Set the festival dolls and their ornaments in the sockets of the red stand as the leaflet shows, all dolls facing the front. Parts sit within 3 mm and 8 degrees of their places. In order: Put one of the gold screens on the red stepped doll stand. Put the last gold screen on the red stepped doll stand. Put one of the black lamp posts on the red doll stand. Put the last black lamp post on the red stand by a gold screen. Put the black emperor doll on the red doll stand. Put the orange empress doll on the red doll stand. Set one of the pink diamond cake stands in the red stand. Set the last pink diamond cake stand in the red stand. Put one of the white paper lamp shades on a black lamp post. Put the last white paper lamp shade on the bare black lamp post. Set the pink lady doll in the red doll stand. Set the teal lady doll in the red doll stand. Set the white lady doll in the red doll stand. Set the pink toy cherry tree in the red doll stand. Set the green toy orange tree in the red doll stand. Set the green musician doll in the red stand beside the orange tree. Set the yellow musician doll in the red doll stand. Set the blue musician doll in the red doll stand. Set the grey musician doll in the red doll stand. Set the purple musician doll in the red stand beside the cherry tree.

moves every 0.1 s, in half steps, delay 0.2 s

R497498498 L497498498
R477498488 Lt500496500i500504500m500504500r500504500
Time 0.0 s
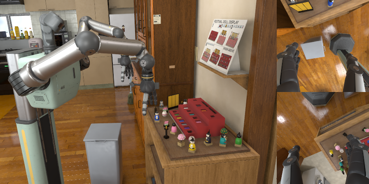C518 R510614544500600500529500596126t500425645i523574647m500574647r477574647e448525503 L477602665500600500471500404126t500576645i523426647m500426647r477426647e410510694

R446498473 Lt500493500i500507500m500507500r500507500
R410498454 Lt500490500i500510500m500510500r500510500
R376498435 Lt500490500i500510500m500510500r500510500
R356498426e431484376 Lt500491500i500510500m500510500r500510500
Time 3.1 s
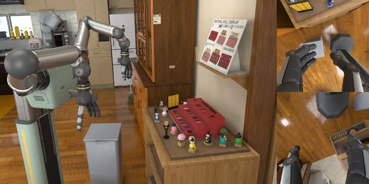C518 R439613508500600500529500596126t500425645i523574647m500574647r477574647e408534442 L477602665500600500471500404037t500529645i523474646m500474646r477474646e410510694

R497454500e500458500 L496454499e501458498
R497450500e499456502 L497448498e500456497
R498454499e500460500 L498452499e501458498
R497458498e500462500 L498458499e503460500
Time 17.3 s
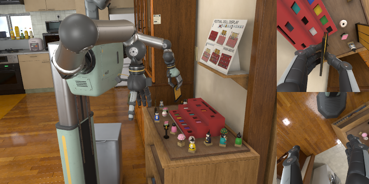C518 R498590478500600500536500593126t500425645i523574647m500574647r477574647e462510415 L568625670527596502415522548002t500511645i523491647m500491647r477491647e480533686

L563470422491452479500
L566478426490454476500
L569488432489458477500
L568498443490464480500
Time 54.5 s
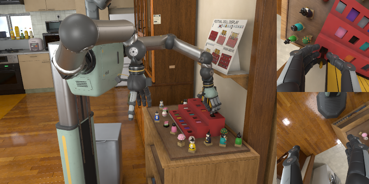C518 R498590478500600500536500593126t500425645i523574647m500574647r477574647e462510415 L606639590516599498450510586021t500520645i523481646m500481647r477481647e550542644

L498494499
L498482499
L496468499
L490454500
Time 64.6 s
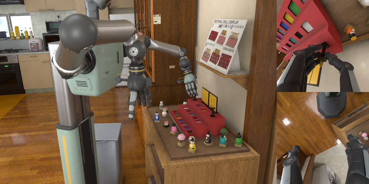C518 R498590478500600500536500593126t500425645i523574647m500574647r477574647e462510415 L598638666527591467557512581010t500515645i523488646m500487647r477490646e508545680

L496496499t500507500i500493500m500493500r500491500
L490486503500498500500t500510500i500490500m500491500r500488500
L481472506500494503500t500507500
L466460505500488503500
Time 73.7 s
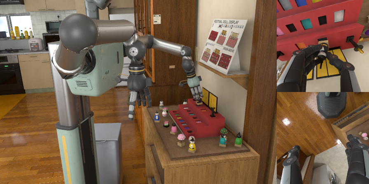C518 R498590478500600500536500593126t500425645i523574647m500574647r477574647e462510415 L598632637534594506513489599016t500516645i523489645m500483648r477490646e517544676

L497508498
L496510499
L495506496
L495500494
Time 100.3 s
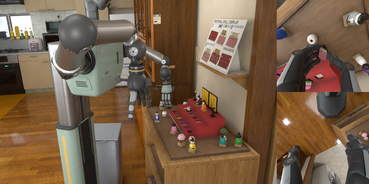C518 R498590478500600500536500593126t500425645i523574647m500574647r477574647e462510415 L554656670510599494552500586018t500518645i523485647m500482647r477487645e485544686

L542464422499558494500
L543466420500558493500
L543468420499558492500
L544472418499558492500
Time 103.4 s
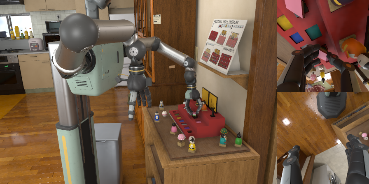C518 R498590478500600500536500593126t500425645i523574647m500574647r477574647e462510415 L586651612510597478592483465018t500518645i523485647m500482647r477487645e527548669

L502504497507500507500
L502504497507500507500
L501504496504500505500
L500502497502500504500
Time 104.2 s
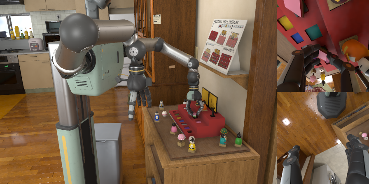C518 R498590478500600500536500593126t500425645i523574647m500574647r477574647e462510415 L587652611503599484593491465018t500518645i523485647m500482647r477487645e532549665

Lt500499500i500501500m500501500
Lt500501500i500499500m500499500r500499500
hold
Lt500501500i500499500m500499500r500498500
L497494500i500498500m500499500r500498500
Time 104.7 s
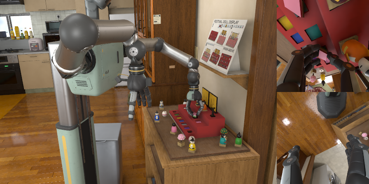C518 R498590478500600500536500593126t500425645i523574647m500574647r477574647e462510415 L587653611503599484593491465019t500519646i523485647m500482648r477487645e532549665

L496484502500498500500t500504500i500496500m500496500r500496500
L490476507500494500500
L473474527497480500500
L456478550494464501500
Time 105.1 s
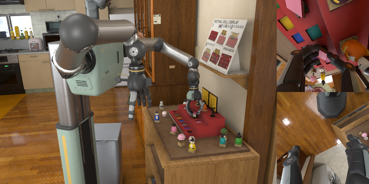C518 R498590478500600500536500593126t500425645i523574647m500574647r477574647e462510415 L587652612503599484593491466022t500520646i523483647m500480648r477485645e532548665

L444488568492452501500t500500499i500498500r500499501
L436498575490446500500r500497501
L434504578489444502500t500503500i500495500m500497499r500494501e402492547
L435508576488444503500t500507500i500492500m500494499r500491500e400496536
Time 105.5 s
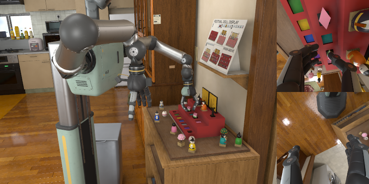C518 R498590478500600500536500593126t500425645i523574647m500574647r477574647e462510415 L579647622507598481599491491028t500523645i523480647m500477648r477482646e519546675

L436512575488446503500t500510500i500490500m500491499r500489500e399496531
L436516575486446505500r500491500e403494521
L434520578486446505500
L435522576486448505500
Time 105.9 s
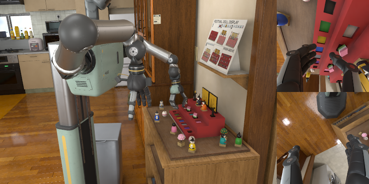C518 R498590478500600500536500593126t500425645i523574647m500574647r477574647e462510415 L565649639514596477594494533039t500529645i523472647m500472647r477474646e496544684

L437526573485450507500
L445528566486454505500e440502501
L454532553488464503500e454510499
L466532540490474503500e474512498
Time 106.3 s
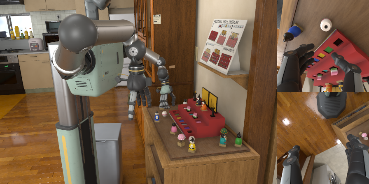C518 R498590478500600500536500593126t500425645i523574647m500574647r477574647e462510415 L551655656519594473573504568048t500533645i523468647m500468647r477468646e477542687

L479528522496484502500
L491520509
L497510500500498500500
hold
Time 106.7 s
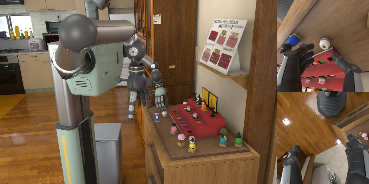C518 R498590478500600500536500593126t500425645i523574647m500574647r477574647e462510415 L544662665523593471557511581048t500533645i523468647m500468647r477468646e470545687

hold
hold
hold
L497506500
L496516502
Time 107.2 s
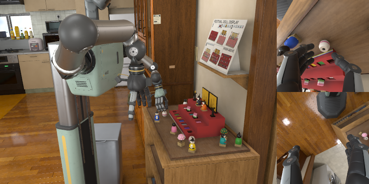C518 R498590478500600500536500593126t500425645i523574647m500574647r477574647e462510415 L544664666523593471556511582048t500533645i523468647m500468647r477468646e471545687

L496524502
L497528500498500499500t500498500i500503500m500502500r500501500
L497526500t500495500i500506500m500505500r500505500
L497520500t500491500i500509500m500508500r500508500
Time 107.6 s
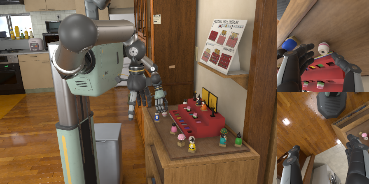C518 R498590478500600500536500593126t500425645i523574647m500574647r477574647e462510415 L544667666523593471556511582048t500533645i523468647m500468647r477468646e473546687

L497510500t500489500i500511500m500510500r500511500
L498504499t500495500i500506500m500506500r500506500
Lt500495500i500505500m500505500r500505500
Lt500498499i500502499m500501499r500500499
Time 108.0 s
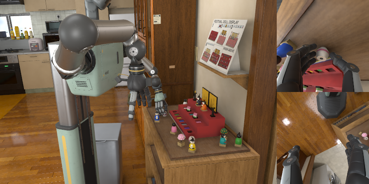C518 R498590478500600500536500593126t500425645i523574647m500574647r477574647e462510415 L544672666524593470556512582033t500526645i523477647m500475647r477476647e476548687

Lt500495498i500503499m500503499r500501499
Lt500494498r500501500
Lm500504499
Lt500496499m500505499
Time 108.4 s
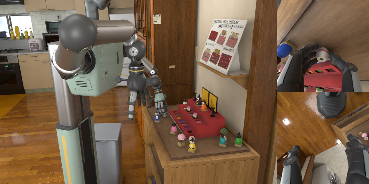C518 R498590478500600500536500593126t500425645i523574647m500574647r477574647e462510415 L544672666524593470556512582031t500524645i523481646m500475647r477479646e476548687

hold
hold
L498482499
L504462498
L523438499502494501500e482490502
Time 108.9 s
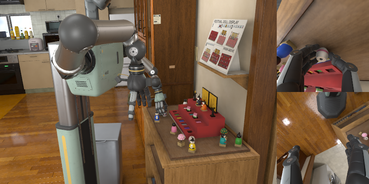C518 R498590478500600500536500593126t500425645i523574647m500574647r477574647e462510415 L544672666524593470556512582030t500523644i523482646m500475647r477480646e477548687

L545418503502488501500e483490500
L565408502500484503500e504490501
L575408502499480504500e522494501
L583412501500478503500e536496501
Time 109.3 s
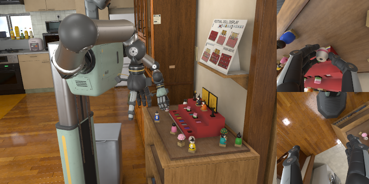C518 R498590478500600500536500593126t500425645i523574647m500574647r477574647e462510415 L549660667525593472553511584030t500523644i523482646m500475647r477480646e472545687

L585414502502478504500e547500500
L588416502502478504500
L588420502500478503500
L587426499502480501500
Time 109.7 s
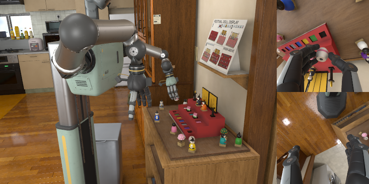C518 R498590478500600500536500593126t500425645i523574647m500574647r477574647e462510415 L567640667526594477538512592030t500523644i523482646m500475647r477480646e479544687

L583438498502480501500
L574458497502482501500
L559478493500488500500
L534498495500494500500
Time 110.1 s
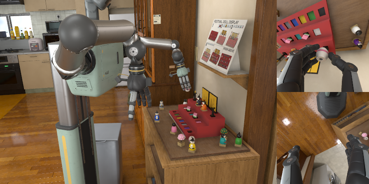C518 R498590478500600500536500593126t500425645i523574647m500574647r477574647e462510415 L586624668528594481522513597030t500523644i523482646m500475647r477480646e494543685

L512508497
L501506498
hold
hold
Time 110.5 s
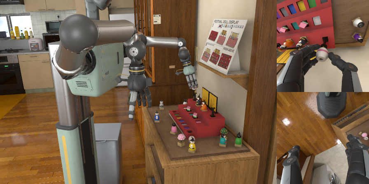C518 R499590478500600500536500593126t500425645i523574647m500574647r477574647e462510415 L596623667528595483517513598030t500523644i523482646m500475647r477480646e502543682

hold
hold
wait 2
L498500499
L501502498
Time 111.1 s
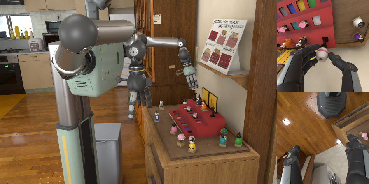C518 R498590478500600500536500593126t500425645i523574647m500574647r477574647e462510415 L596624667528594483517513598030t500523644i523482646m500475647r477480646e502543682

L504502498498498499500
L504502498
L503504500498500499500
L504504498
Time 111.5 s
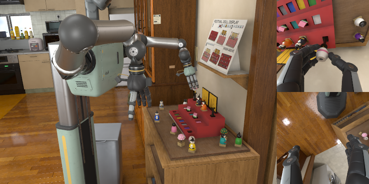C518 R498590478500600500536500593126t500425645i523574647m500574647r477574647e462510415 L597624666529594483516513598030t500523644i523482646m500475647r477480646e503544682

L504506498
L500508500
L496508499m500506499
L494506498
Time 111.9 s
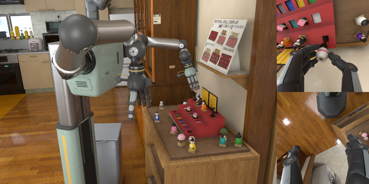C518 R498590478500600500536500593126t500425645i523574647m500574647r477574647e462510415 L598626666529594482516514598030t500523644i523482646m500475647r477480646e504544682

L496508499
L497508500
L498508499
L497506498
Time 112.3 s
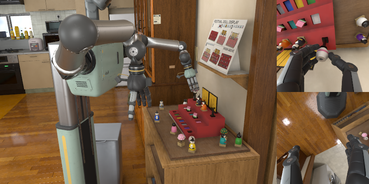C518 R498590478500600500536500593126t500425645i523574647m500574647r477574647e462510415 L598629666529594482516514598030t500523644i523482646m500475647r477480646e504544682

L497502498
hold
hold
L498500499
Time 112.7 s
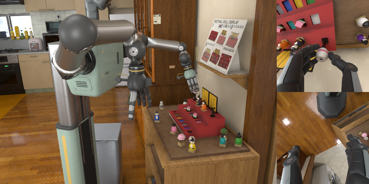C518 R498590478500600500536500593126t500425645i523574647m500574647r477574647e462510415 L598630666529594482516514598030t500523644i523482646m500475647r477480646e504544682

Lt500498500m500504499
L498498499t500499500m500501500
Lt500501500i500499500m500499500r500499500
hold
Lt500501500i500498500m500499500r500498500
Lt500502500i500498500m500499500r500498500
L496490499t500505500i500495500m500496500r500495500
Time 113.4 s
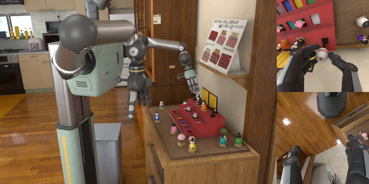C518 R498590478500600500536500593126t500425645i523574647m500574647r477574647e462510415 L598630666529594482516514598032t500524645i523482646m500474647r477480646e505544682

L496476499t500506500i500491500m500496500r500493500
L494462498t500504500m500498499
L489452495500498500500
L482454477500490503500t500501500m500501499
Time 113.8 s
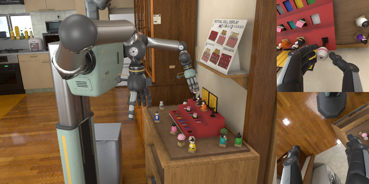C518 R498590478500600500536500593126t500425645i523574647m500574647r477574647e462510415 L598628666529594482516514598039t500528645i523477646m500471647r477475646e504544682

L478476442498480506500m500501500
L473498411497472508500t500503500i500497500m500498500r500497500
L471516393499468509500t500504500i500496500m500497500r500496500
L470526385497466510500
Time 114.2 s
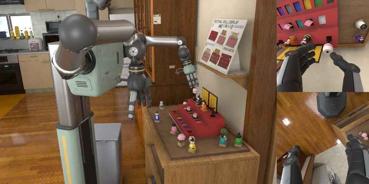C518 R498590478500600500536500593126t500425645i523574647m500574647r477574647e462510415 L594620661528594484508515599041t500530645i523472646m500471646r477472646e502543683

L472534386496464509500
L472536388497464508500
L471538390497464508500
Re501500498 L471540390497464508500e575504461
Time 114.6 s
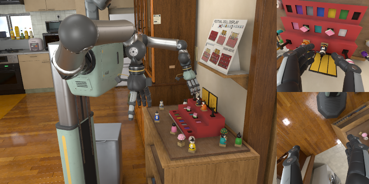C518 R498590478500600500536500593126t500425645i523574647m500574647r477574647e462510415 L588626636525596489482516597047t500533645i523468646m500468646r477468646e508543680

L472542391498464506500
L475542391499466504500
L472550391500466507500
L474548392498464506500
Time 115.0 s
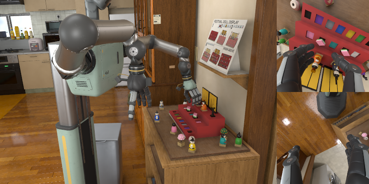C518 R498590478500600500536500593126t500425645i523574647m500574647r477574647e462510415 L583635612523597494455516588047t500533645i523468646m500468646r477468646e523545672

L474550392499464504500
L475552398500466503500
L477554402500468503500e565534396
L478554410500472503500
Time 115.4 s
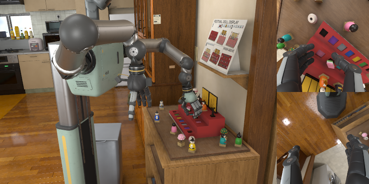C518 R498590478500600500536500593126t500425645i523574647m500574647r477574647e462510415 L577647588519598500433513573047t500533645i523468646m500468646r477468646e542550654

L483548428499478502500
L485540452500484500500
L492530477500492500500
L496520492498496499500
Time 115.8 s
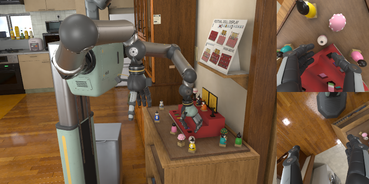C518 R498590477500600500536500593126t500425645i523574647m500574647r477574647e462510415 L573659569517599504419511558047t500533645i523468646m500468646r477468646e553558633

hold
hold
L500498500
hold
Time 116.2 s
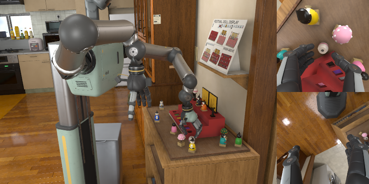C518 R498590478500600500536500593126t500425645i523574647m500574647r477574647e462510415 L572664566517599504417512554047t500533645i523468646m500468646r477468646e554562629

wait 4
L498498503
hold
hold
hold
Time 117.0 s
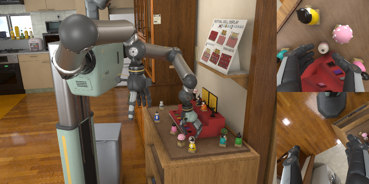C518 R498590478500600500536500593126t500425645i523574647m500574647r477574647e462510415 L572664566517598504417512554047t500533645i523468646m500468646r477468646e554562629

L498508499
L498516496
L497524498
L497528500t500499500i500501500m500501500r500501500
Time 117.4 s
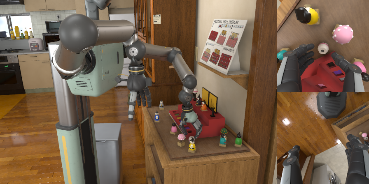C518 R498590478500600500536500593126t500425645i523574647m500574647r477574647e462510415 L572665566517598504417512554047t500533645i523468646m500468646r477468646e554562629

L499524502t500495500i500505500m500505500r500505500
L499518502t500492500i500508500m500508500r500508500
L497510500t500489500i500511500m500510500r500511500
L498504499t500498500i500500501m500500501r500500501
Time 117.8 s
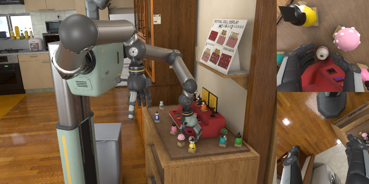C518 R498590478500600500536500593126t500425645i523574647m500574647r477574647e462510415 L572671566517599504417512554042t500531645i523471646m500471646r477471646e554565628

Lt500496499i500501500m500502500r500502500
Lt500496499i500501499m500503499
Lt500495499i500504499r500503499
hold
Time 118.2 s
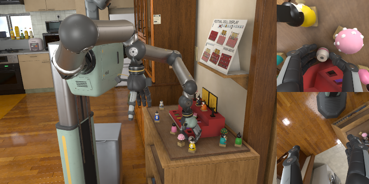C518 R498590478500600500536500593126t500425645i523574647m500574647r477574647e462510415 L572672565517598504417512554032t500525644i523476647m500475647r477476647e554566627

hold
Lm500504499r500501500
Lr500501500
hold
Lr500501500
hold
L497496500
L497484500
L500464503e505478504
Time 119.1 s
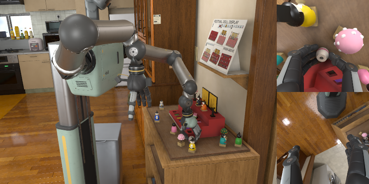C518 R498590478500600500536500593126t500425645i523574647m500574647r477574647e462510415 L572672565517598504417512554030t500523644i523479646m500475646r477479646e554566627

L509436509499496502500e505462514
L520412517499492502500e502454521
L534400527500488500500e501440526
L549400538500482500500e502420521
